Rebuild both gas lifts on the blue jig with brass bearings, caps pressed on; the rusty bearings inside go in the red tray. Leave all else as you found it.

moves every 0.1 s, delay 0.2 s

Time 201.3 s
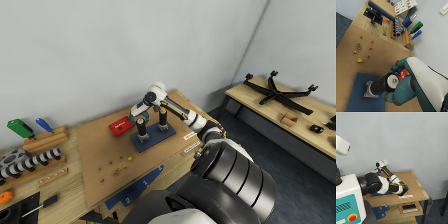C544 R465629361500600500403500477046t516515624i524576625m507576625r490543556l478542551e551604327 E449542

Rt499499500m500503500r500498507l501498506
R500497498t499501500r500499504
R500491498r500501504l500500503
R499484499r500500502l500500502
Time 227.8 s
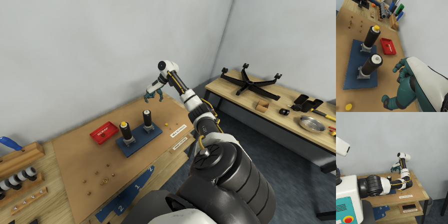C544 R479618397500600500403500476044t515507620i515587621m506544574r490540566l479540559e540590338 E449542

R489501460
R495510473
R498512487
R499507495
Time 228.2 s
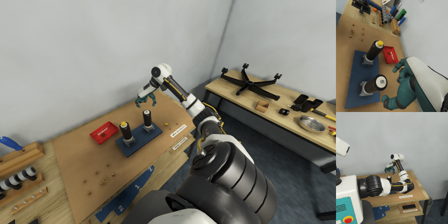C544 R472615382500600500403500477044t515507620i515587621m506544574r490540566l479540559e545594336 E449542

hold
hold
hold
Rt500499500i501501501m500500501
Rt500495502i502506503m499501512
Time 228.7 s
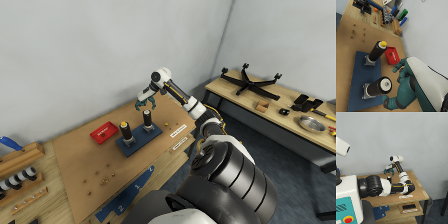C544 R471619379500600500403500477044t515507620i515587621m506544574r490540566l479540559e548595334 E449542

Rt501489503i505510504m498513534
Rt500485503i506514503m499544548
Rt500487501i506512501m501558538
Rt499492500i505507500m502548518
Rm502527502
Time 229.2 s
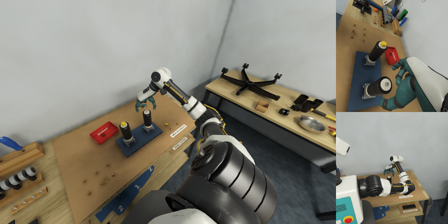C544 R471619379500600500403500476066t516496624i519599625m505555608r490540566l479540559e548595334 E449542

hold
Ri500501500m500504499
R500505498t500512501i500486501m500489500
R500516498t500516501
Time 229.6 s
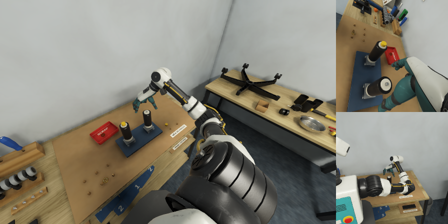C544 R471619379500600500403500476096t515488623i524605624m507605626r490540566l479540559e548595334 E449542

R499522499i500488500m500488500
R500519499t500503500i500501500
R500512499t500505500i500498500m500496500r500500499
Rt500503500i500496500m500496500r499500500
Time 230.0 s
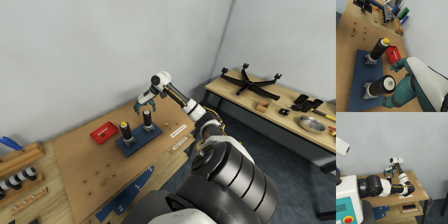C544 R471624379500600500403500476078t515501624i524592626m507596626r490540566l479540559e547598333 E449542

Ri500497500m500495500
R500498498i500501500m500500499
Rt500505500i500499500m500498500r500500499
Ri500496500m500495500r501500500
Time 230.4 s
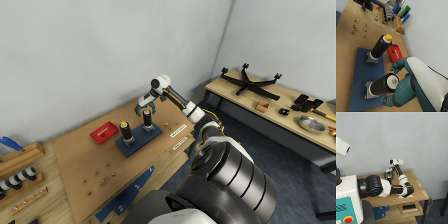C544 R471628379500600500403500476069t515506624i524589626m506590625r490540566l479540559e547599332 E449542

Rt500505500i500496500m500495500
Rt500504500i500496500m500495500
Rt500504500i500496500m500495500
Rt500504500i500496500m500495500
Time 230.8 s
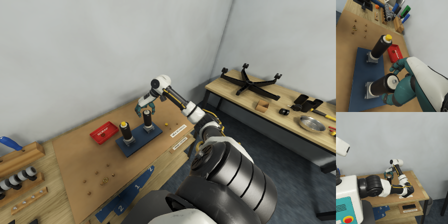C544 R471628379500600500403500477060t515511624i524586626m506585625r490540566l479540559e547599332 E449542

Rt500504500i500496500m500495500
Ri500495500m500495500
Rt500498500i500495500m500495500
Rt500498500i500495500m500495500
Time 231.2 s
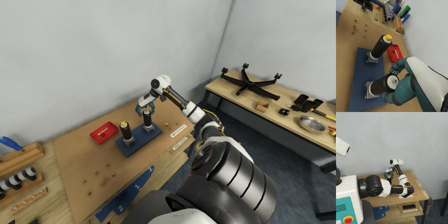C544 R471628379500600500403500477051t515514624i524582626m506579625r491540566l479540559e547599332 E449542

Ri500495500m500495500
Ri500494500m500501500
Ri500494500m500501500
Ri500494500
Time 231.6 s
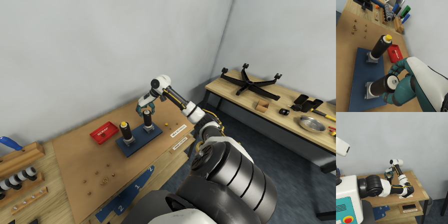C544 R471628379500600500403500476047t515513624i524575626m506575626r491540566l479540559e547599332 E449542

Rt500506499i499497499m500496499
Rt501516498i499493498m500492498r499500497l500500498
Rt502524496i498489497m500488497
Ri499488497r500500497l501500497
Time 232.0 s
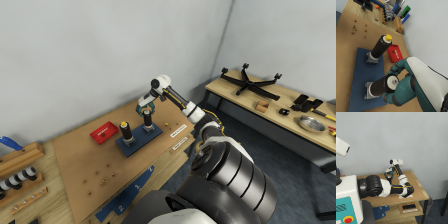C544 R471628379500600500403500476045t515514624i524573626m506575625r491540566l479540559e547599332 E449542

Rt501524496i499486497m499488497r500500497
Rl501501498
Rr500500497l500500498
R500496499i498487497r500500497l500500498
R500493499t502520496i498489497m500490497l500500498
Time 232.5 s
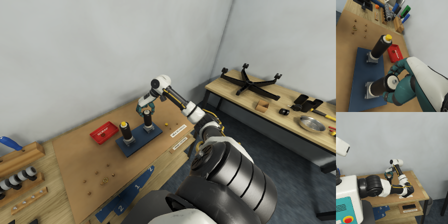C544 R471628379500600500403500477042t515515624i525572625m506573625r490540562l479540556e547599332 E449542

R500487499t501517497i498490498m500491497r500501497l500501498
R500480499t502520496i498489497m500490497l500501498
R500469499t501522496i498487498m500489497l500501498
R500457499t501524495i498487497r500501499
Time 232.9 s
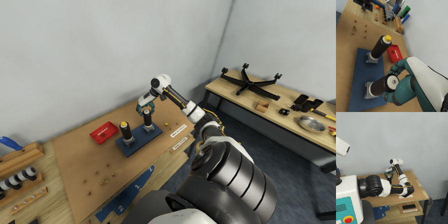C544 R471627379500600500403500476042t515515624i524572625m506573625r490540559l479540553e547598332 E449542

R500446498l500501499
R500440497r499501499
R500443498
R501450500500501500500
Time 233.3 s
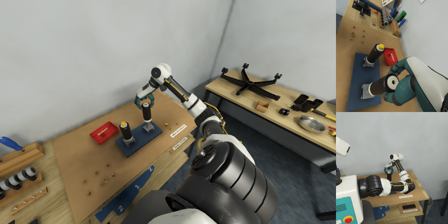C544 R471611379500600500403500477042t515515624i524572626m506573625r490541557l478541551e547592336 E449542

R503463505500502500500m500488496r500502499
R507478514500503500500
R511495524500505500500
R515510534500507500500
